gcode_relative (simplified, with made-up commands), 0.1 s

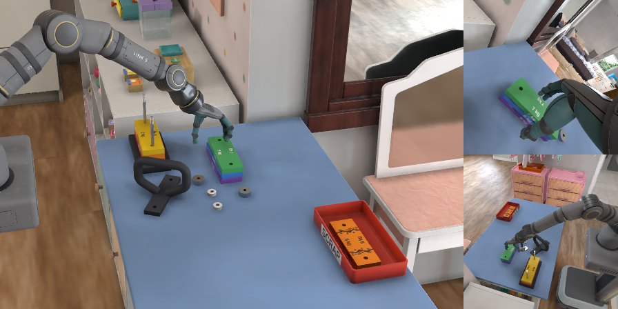R 625 188 81, -1 0 -100, 100 -1 -1, 68, tips 12 -1 104, 20 80 106, 5 80 105. Base. Camera 209 -1489 1081, 23 82 -52, 96 -26 2

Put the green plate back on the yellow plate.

G91 G1 X2.7 Y-1.7 Z-0.1 A0.0 B0.0 C0.0 S68.6
